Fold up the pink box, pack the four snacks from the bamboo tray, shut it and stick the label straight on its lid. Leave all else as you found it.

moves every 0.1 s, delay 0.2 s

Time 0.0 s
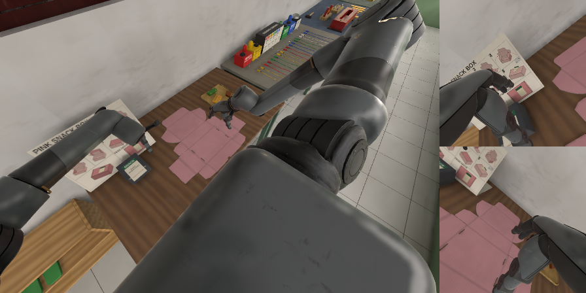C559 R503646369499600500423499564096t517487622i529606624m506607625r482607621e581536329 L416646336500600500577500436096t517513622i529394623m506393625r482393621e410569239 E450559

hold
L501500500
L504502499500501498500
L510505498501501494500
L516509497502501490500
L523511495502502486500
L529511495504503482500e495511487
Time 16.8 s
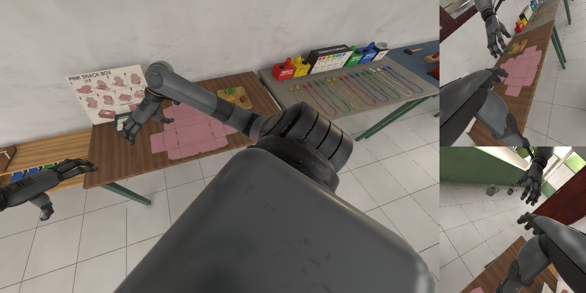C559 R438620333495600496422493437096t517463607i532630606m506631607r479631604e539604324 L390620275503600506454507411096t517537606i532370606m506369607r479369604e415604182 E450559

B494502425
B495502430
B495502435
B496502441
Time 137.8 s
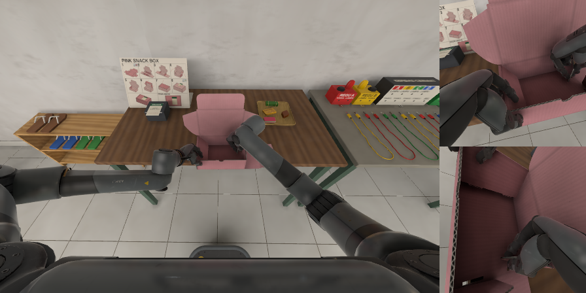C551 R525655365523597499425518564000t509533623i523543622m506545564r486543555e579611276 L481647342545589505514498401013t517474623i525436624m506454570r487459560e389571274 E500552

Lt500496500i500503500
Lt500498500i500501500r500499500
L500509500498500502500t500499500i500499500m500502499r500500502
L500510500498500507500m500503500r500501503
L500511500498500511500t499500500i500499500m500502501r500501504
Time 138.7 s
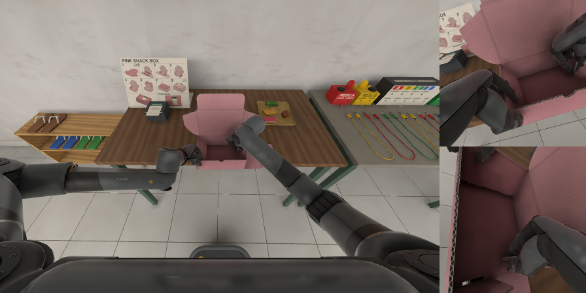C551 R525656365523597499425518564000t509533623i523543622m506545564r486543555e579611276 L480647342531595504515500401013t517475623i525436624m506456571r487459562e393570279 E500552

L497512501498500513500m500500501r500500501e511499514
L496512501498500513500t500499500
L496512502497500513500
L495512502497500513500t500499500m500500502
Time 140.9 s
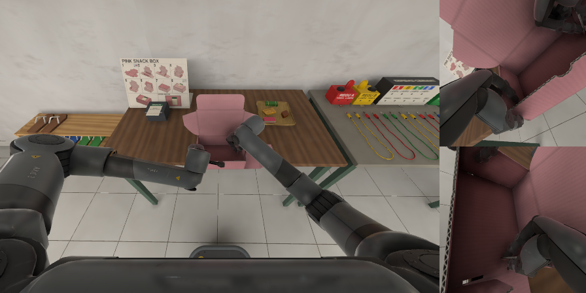C551 R524656365523597499425519564000t509533623i523543622m506545564r486543555e578611277 L477649342478597505511508401015t516476624i525435625m506455572r487460565e407572294 E500552

L489520501495498511500
L489520501
hold
hold
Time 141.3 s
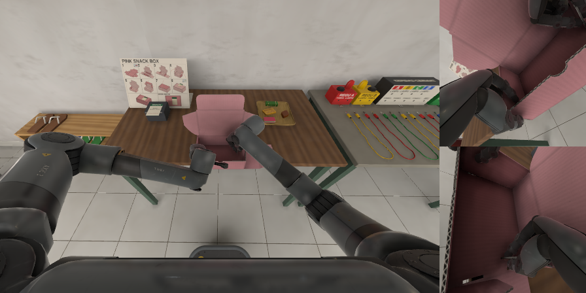C551 R524656365523597499425519564000t509533623i523542622m506545564r486543555e578611277 L477649342470595506511509401015t516476624i525436625m506455573r487460565e410573296 E500552

R502515499
R502512500
R502510501
R501507501
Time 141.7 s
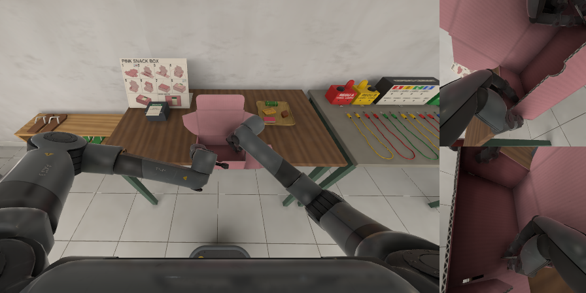C551 R524655365523597498425519564000t509533623i523543622m506545564r486543555e578611277 L477649342468595506511510401015t516477624i525436625m506456573r487460565e412573297 E500552

R501505502
R500503503
R500502504
hold
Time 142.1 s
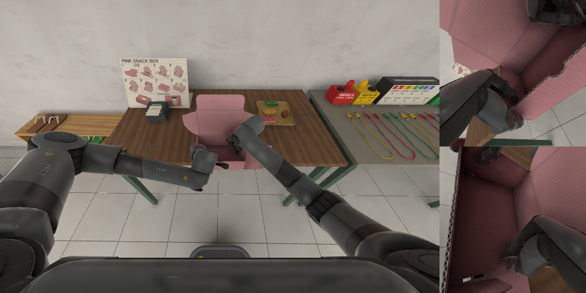C551 R524655364523597497426519564000t510533623i523543622m506545564r486543555e578611277 L477649342467594505511509401015t516477624i525436625m506456573r487460565e412573296 E500552

hold
hold
hold
L489518500
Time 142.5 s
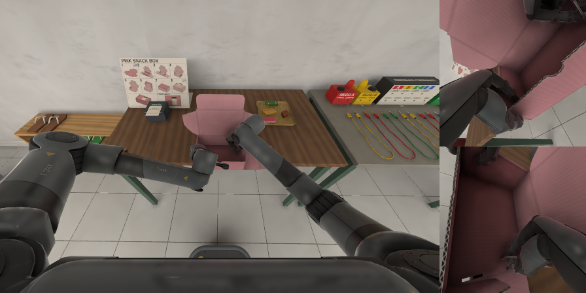C551 R524655364523597497426519564000t510533623i523543622m506545564r486543555e578611277 L477649342467594505511509401015t516477624i525436625m506456573r487460565e412573296 E500552

R500506503
R500508503
R500511503
R500513503
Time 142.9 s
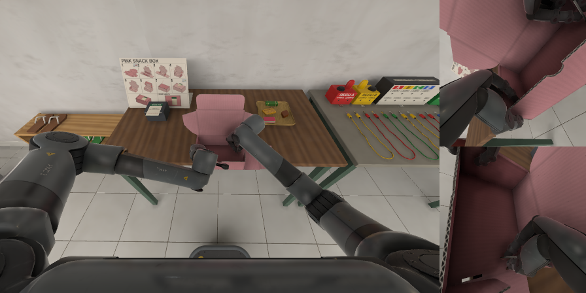C551 R524655364522597497426519564000t510533623i523543622m506545564r486543555e578611277 L477649342466594505511509401014t516476624i525436625m506456573r487460565e412573297 E500552

R501514503 L489519500
R501515502
hold
hold
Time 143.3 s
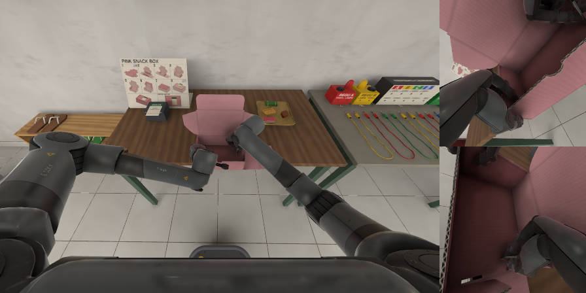C551 R524655365522597498426518565000t510532623i523543622m506545564r486543555e578611277 L477649342466594505511509401014t516476624i525435625m506456573r487460565e412573297 E500552

R502516503 L489520500
L490517500t501501500i500498500
L492512501t501507500i501491501m500501501r500500501
L494507501t501514500i502483500m500501501
L495501502t500515500i502481500
L496497503498500499500i502481500
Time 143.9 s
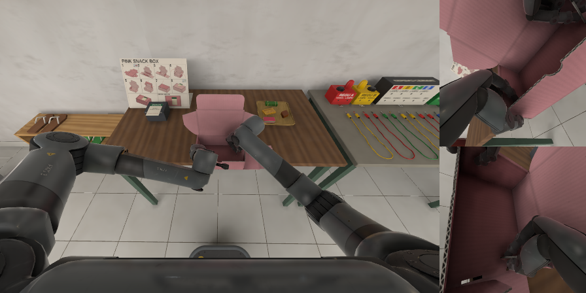C551 R523655365522598498426518565000t510532623i523543622m506545564r486543555e578611277 L477649342466594504511508401020t517480624i525433625m506455574r487460566e412573297 E500552

L499493504498502496500i501487500m500501500
L501493502498505492500i501492500
L500497501497507488500i500498500
L499500501497509486500i500504500e474487484
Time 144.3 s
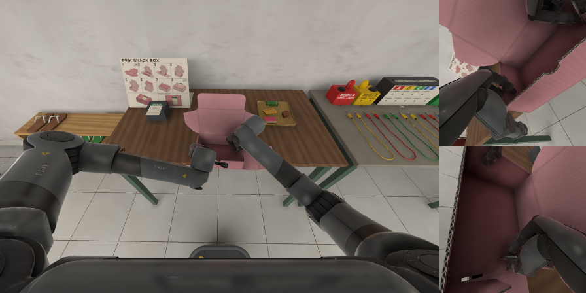C551 R524655364522598498426518565000t510532623i523543622m506545564r486543555e579611276 L477646341470595502509505401042t517492624i527411625m506456575r487460566e409571295 E500552

L498500501497510484500
L498501501497512485500i500504500
L496502503497514488500
L495502506498516492500
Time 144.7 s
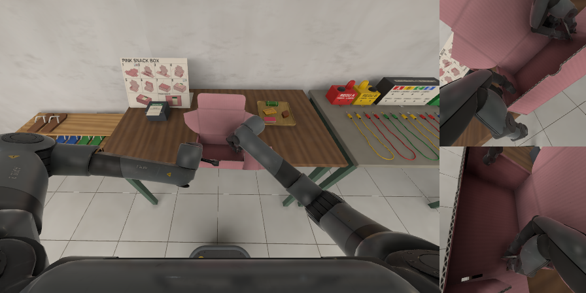C551 R524656364522598498426518565000t510532623i523543622m506545564r486543555e579611276 L477646340488599501498501400042t517493624i527413625m506457575r487460566e401567289 E500552

L494502508499517496500
L493503509499518498500
L493503510499518499500
L494503511500518499500
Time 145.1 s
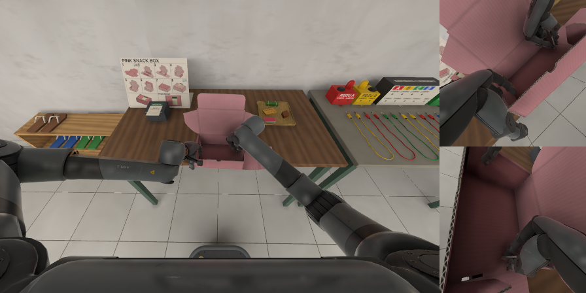C551 R524656364522598498426518565000t510532623i523543622m506545564r486543555e579611276 L476646341500600500475500403041t517493624i527415625m506457575r487460566e393563282 E500552

L496503511500519499500e500486502
L496503511499519499500e503483506
L496502512499518499500e505482508
L496502510499514500500
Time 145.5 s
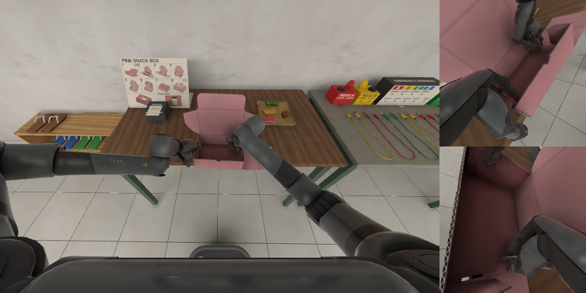C551 R524656364522598498426518565000t510532623i523543622m506545564r486543555e579611276 L473646344501600500449500414041t517493624i527415625m506457575r487460566e392557281 E500552

L498502506500507500500
hold
hold
hold
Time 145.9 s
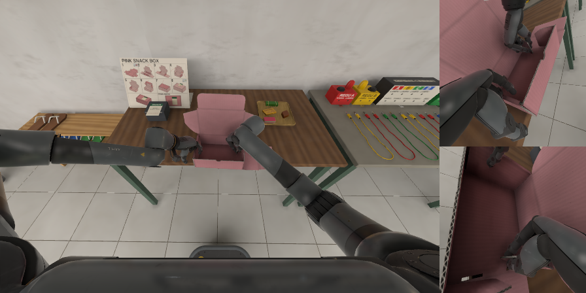C551 R524656364522598498426518565000t510532623i523543622m506545564r486543555e579611276 L472646347502600499433501426041t517493624i527415625m506457575r487460566e393552284 E500552

L501502503e499505499
Le497511496
Le493517490
Le494520490
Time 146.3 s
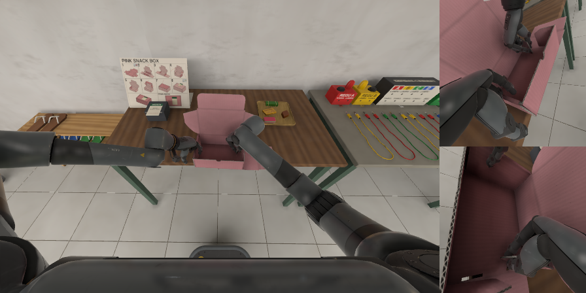C551 R524656364522598498426518565000t510532623i523543622m506545564r486543555e579611276 L472646347502600499433501426041t517493624i527415625m506457575r487460566e393552284 E500552

Le495521490
Le495524488
L501502503e497527488
Le498526488
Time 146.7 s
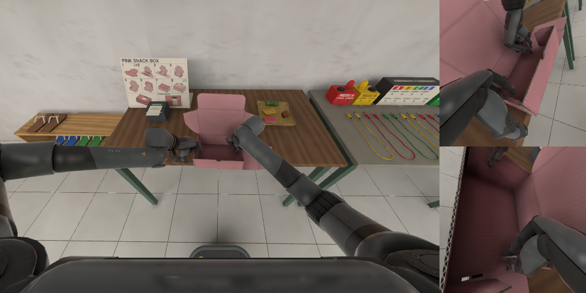C551 R524656364522598498426518565000t510532623i523543622m506545564r486543555e579611276 L472646347502600499433501426041t517493624i527415625m506457575r487460566e390563278 E500552

Le499527487
Le500524488
hold
hold
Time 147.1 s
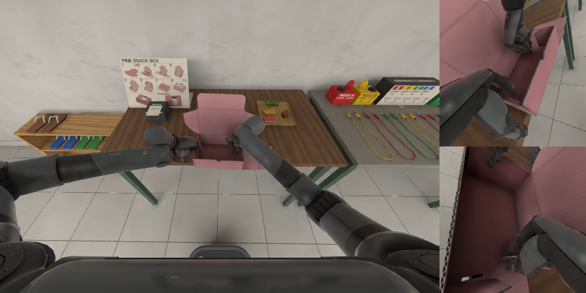C551 R524656364522598498426518565000t510532623i523543622m506545564r486543555e579611276 L472646347502600499433501426041t517493624i527415625m506457575r487460566e390574273 E500552

hold
L501502506501504500500t500498500i499505500
L502502508502509500500
L502502509502511500500t500498500i499505500
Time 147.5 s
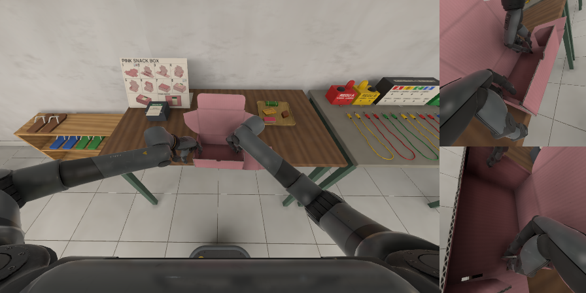C551 R524656364522598498426518565000t510532623i523543622m506545564r486543555e579611276 L472646347502600499433501426041t517493624i527415625m506457575r487460566e390574273 E500552

L502502509501511499500t500498500i499505500
L501502509500514499500t500498500i500505500
L501502510500517500500t500497500i500505500
L501502511500519500500t500497500i500505500
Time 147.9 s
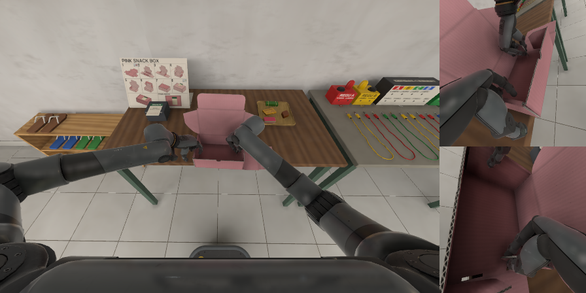C551 R524656364522598498426518565000t510532623i523543622m506545564r486543555e579611276 L472646349503600502421503438035t517491624i526422625m506457575r487460566e391570277 E500552

L502502510500519500500t500496500i500505500
L502501510500519500500t500496500i500505500
L503502509499520500500t500496500i500505500
L504502508499520500500t500495500i500505500
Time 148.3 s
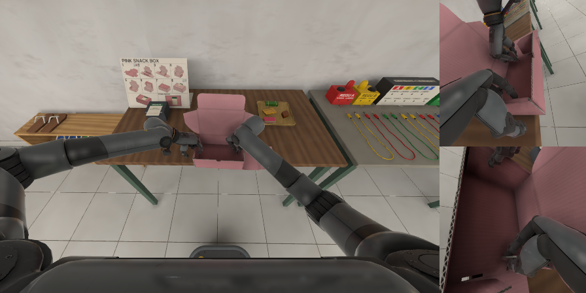C551 R524656364522598498426518565000t510532623i523543622m506545564r486543555e579611276 L473647353503600502408504462028t517487624i526429625m506457575r487460566e395567283 E500552

L505502508499519500500t500495500i500505500
L504501507500516500500t500495500i500505500
L504501506500512500500t500495500i500505500
L503502504500506501500t500495500i500505500
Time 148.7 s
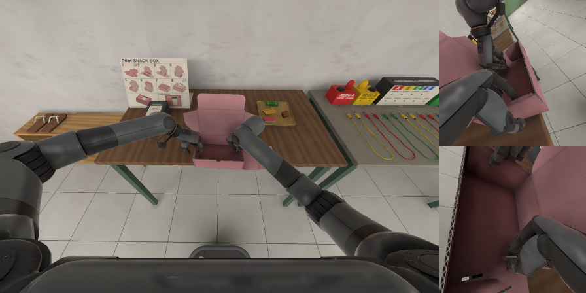C551 R524656364522598498426518565000t510532623i523543622m506545564r486543555e579611276 L474646355504600500401504487020t517482624i525434625m506457575r487460566e400570287 E500552

L503502503t500494500i500506500
L503502503t500494500i500506500
L503502503499500500500t500494500i500506500
L503503503t500494500i500506500
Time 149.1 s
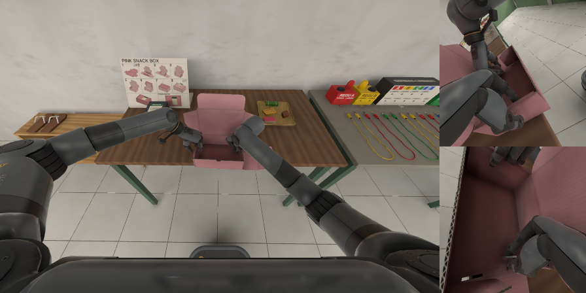C551 R524656364522598498426518565000t510532623i523543622m506545564r486543555e579611276 L475646355503600501400503498011t517476624i525441625m506457575r487460566e402571289 E500552

L503502503t500494500i500505500
Lt500497499i500503498
L502502502t500493498i499506497m500500498r500500499
L501503502t501487496i499509495m500500497r500500497
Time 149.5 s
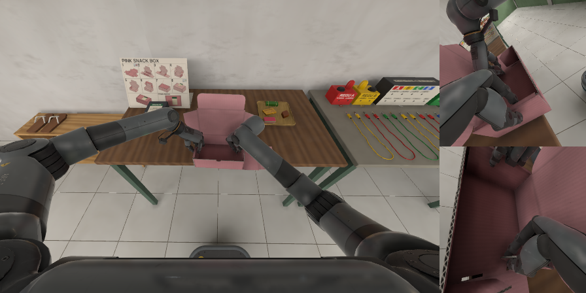C551 R524656364522597498426518565000t510532623i523543622m506545564r486543555e579611276 L476646356503600500400503498003t517471624i524447626m506457575r487460566e403572290 E500552

L499502502t501484495i499509495m500500497
L498502503m500500497r500500497
Lt502487496m500500497r500500497
Li499512495m500500497r500500497
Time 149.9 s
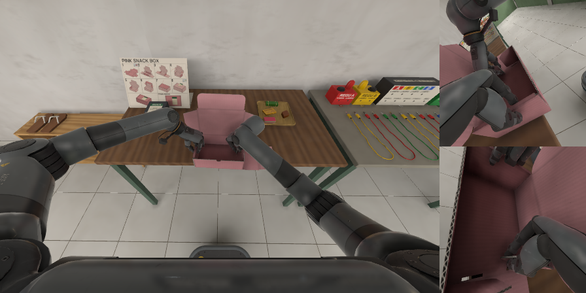C551 R524656364522598498426518565000t510532623i523543622m506545564r486543555e579611276 L476646355503600500400503498000t516470623i524449624m506457572r487460564e403572289 E500552

Lt502489497m500500497r500500497
hold
Lm500500497r500499497
hold
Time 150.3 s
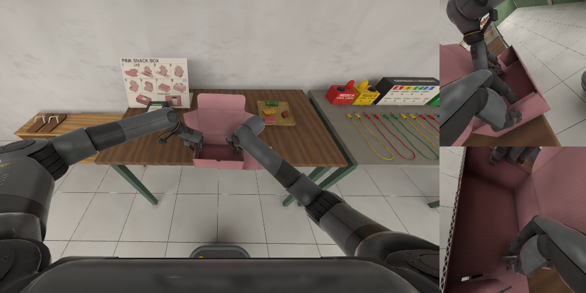C551 R524656364522597498426518565000t510532623i523543622m506545564r486543555e579611276 L476646355504600500400504498000t517469623i524448625m506456568r487460560e403572289 E500552

hold
L501503502m500499498r500499499
L501505502
L501508502
L502511502
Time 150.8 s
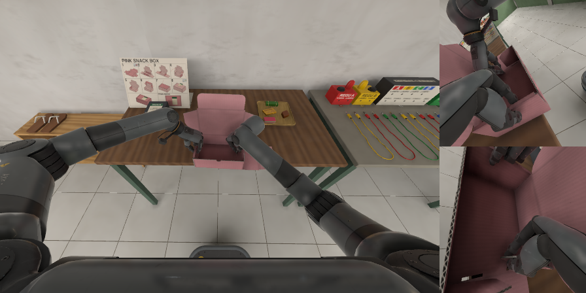C551 R524656364522597498426518565000t510532623i523543622m506545564r486543555e579611276 L476646355504600500400504498000t517469623i524449625m506456565r487459557e403572289 E500552

L502512502
L501514502
L501514502
L501513502
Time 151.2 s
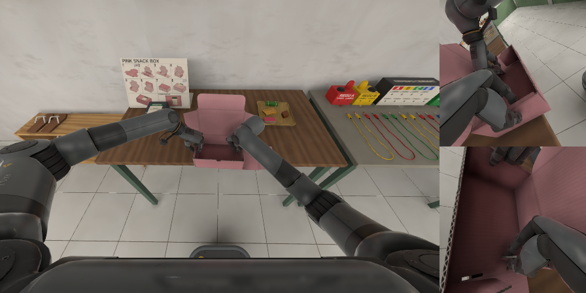C551 R524656365522597498426518565000t510532623i523543622m506545564r486543555e579611277 L476648356504600501400504497001t516470623i524450624m506455564r487458557e404573290 E500552

hold
Lt502486497i499509496r500499499
hold
hold
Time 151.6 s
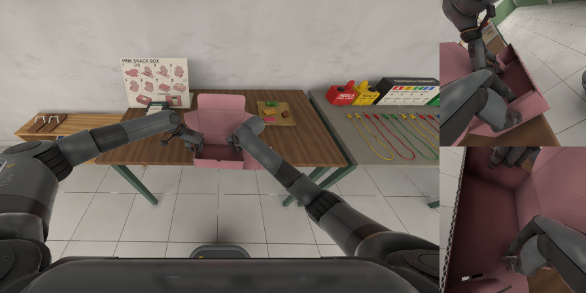C551 R524656365522597498426518565000t510532623i523543622m506545564r486543555e579611277 L477649356503600501400503497001t516471623i524451624m506455564r486457556e404573290 E500552

R502506502498500500500t504513497i499493497r500500501 L501511502
R504508501497500500500t499500500i500499500 L501512502
R504508501t500499500i500501500 L501512501
R504505500t500499500i500502500 L501511500
R504502501t501500500i500503500 L501513500
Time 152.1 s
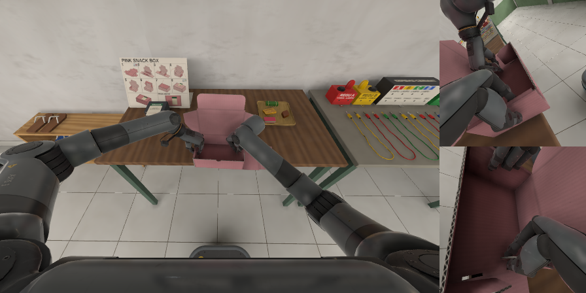C552 R524656364522597497426519565000t509530624i523543622m506545564r486543555e579611276 L477650356503600500400503497001t516471624i524451624m506455564r486457556e404574289 E500552

R503499501t501499500i500507502 L501513500
R504495502t505495499i502520501m500499504r500500503 L501513500
R504491502t507489499i503531500m500500506r500498507 L501514500
R505489501t506486500i503527501m500500506r500497510
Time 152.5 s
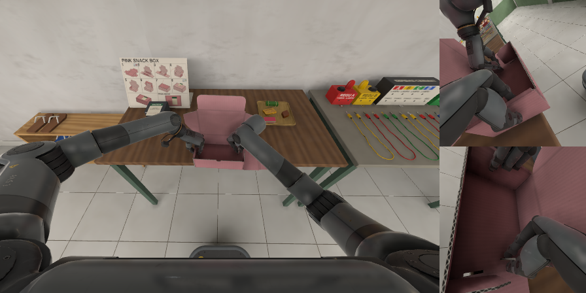C552 R525654363522597496426520564004t511527624i524548624m506545565r486543556e580610276 L477651356503600501400503498002t516471624i524451623m506455562r486457556e404574290 E500552

R505488501t503485500i502521501m500500506 L500515500
R506486501t501484500i501516501m500499505
R506482501t501482500i502516500
R508479501t502481500i501517501
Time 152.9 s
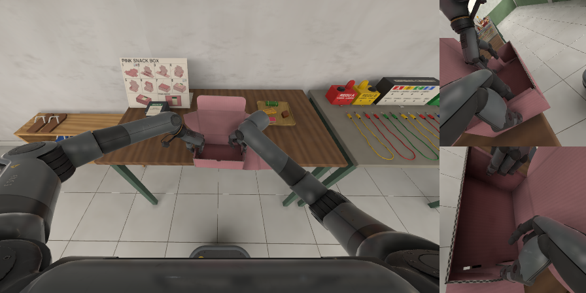C551 R528648363522597496426520564036t515510623i527580625m506544573r487540566e582610276 L477651356503600501400503498003t516472624i524452623m506455561r486457556e405574290 E500552

R511477499500500502500t503478496i502517500m500500501 L500515499
R520480491501499507500t500489498i501514499
R530486483503498512500t500497499r500500501
R536490478504498516500
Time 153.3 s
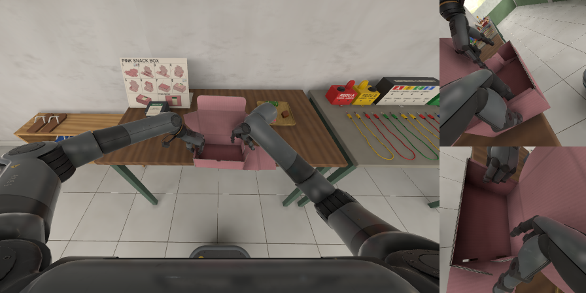C551 R533638361518598497425516564072t517485621i529603625m506544575r487540566e587609274 L477651356503600501400503498003t516472624i524452623m506455561r486457556e405574290 E500552

R536493477504498517500
R532495480504498515500t500501500 L499515499
R525496485503499511500
R514499493501499506500
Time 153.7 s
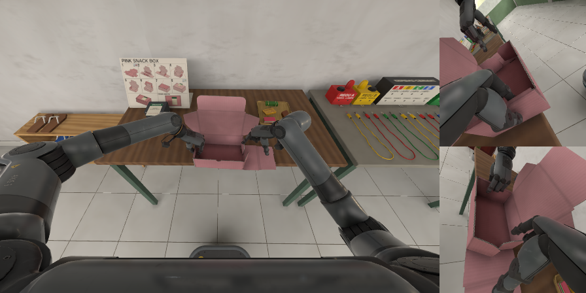C551 R547634351495600505422493562071t517487622i529604624m506544575r487540567e598612255 L477651356503600502400503498003t516472624i524452623m506455560r486457556e404574290 E500552

R504501500
hold
R500502503
R500502503500500500500
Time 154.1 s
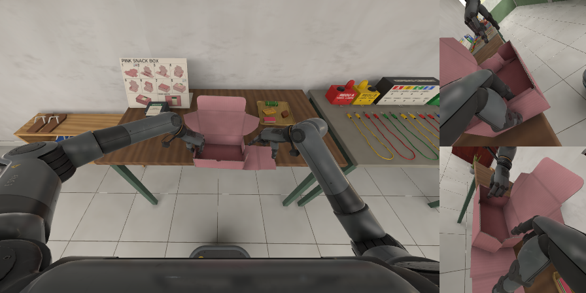C551 R550633348489599506422488561070t517487622i529604624m506544575r487540567e599613251 L477651356503600501400503498003t516472624i524452623m506455560r486457556e405575290 E500552

L499515499
hold
hold
hold
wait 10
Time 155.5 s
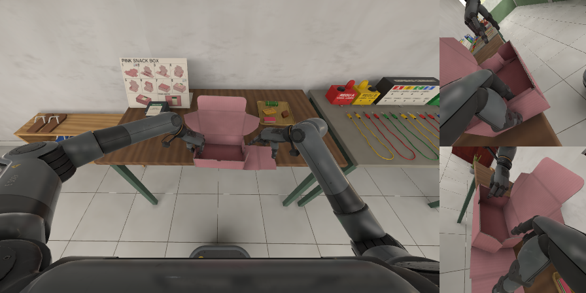C551 R550633348489599506422488561070t517487622i529604624m506544575r487540567e599613251 L477651356503600501400503498003t516472624i524452623m506455560r486457556e405575290 E500552

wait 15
R494495509503502504500
R487488517507504508500
R482483522510505511500
R480482524512505512500
R480484527511505511500
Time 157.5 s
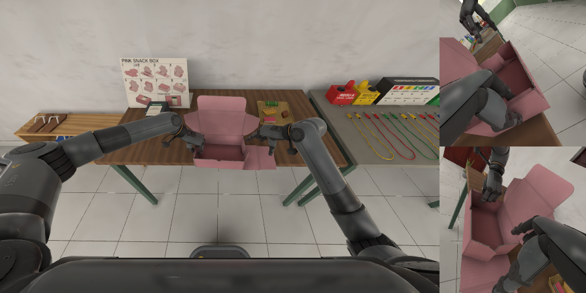C551 R545628354480597516427475563070t517487622i529604624m506544575r487540567e596615251 L477651356503600501400503498003t516472624i524452623m506455560r486457556e405575290 E500552

R482488530508504508500
R486495531504502505500
R490500531e487498523
R495503530
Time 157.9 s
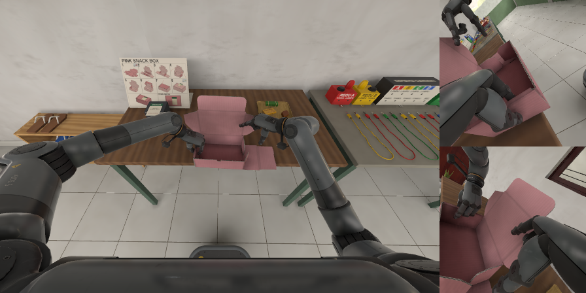C551 R538622364470591528434459563070t517487622i529604624m506544575r487540567e591616254 L477651356503600501400503498003t516472624i524452623m506455560r486457556e405575290 E500552

R500505528
R502506526
R502506521
R500503503
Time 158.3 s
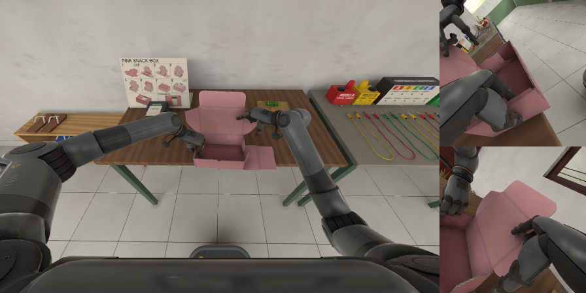C551 R536623376469591528434458563070t517487622i529604624m506544575r487540567e586614266 L477651356503600501400503498003t516472624i524452623m506455560r486457556e405575290 E500552

R500500484
R505500472499499498500i500503499
R512504469497497497500i500502499
R520509470495495496500
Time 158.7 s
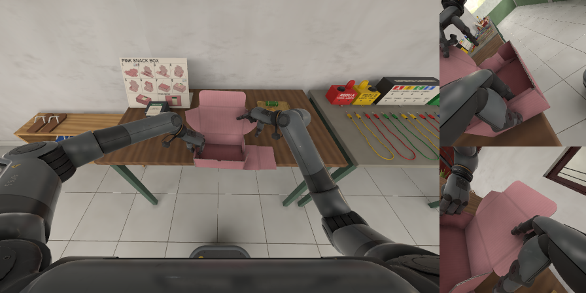C551 R538623371470591528434459562070t517487622i529604624m506544575r487540567e588615262 L477651356503600502400503498003t516472624i524452623m506455560r486457556e405575290 E500552

R526514474494493494500
R527523481494492493500
R525531489494492494500
R520538497494492494500
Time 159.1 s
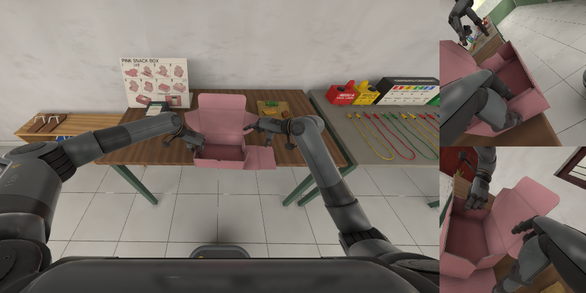C551 R548629359475595520425468558071t517487622i529606623m506544575r487540567e596614254 L477651356503600501400503498003t516472624i524452623m506455560r486457556e405575290 E500552

R515540504495493494500
R507540508497495496500
R499537507498497497500
R485524503e488506502
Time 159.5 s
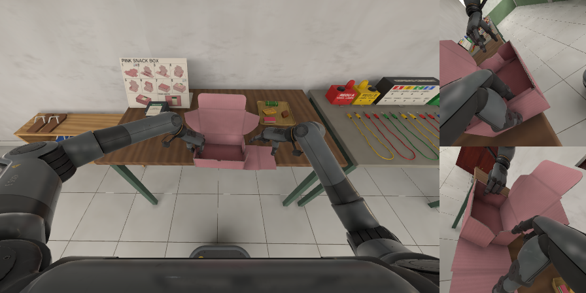C551 R554645358481597512418478552071t517487622i529606623m506544575r487540567e598612256 L477651356503600501400503498003t516472624i524452623m506455560r486457556e405575290 E500552

R475510499
R472503500
R479501504
R498501503
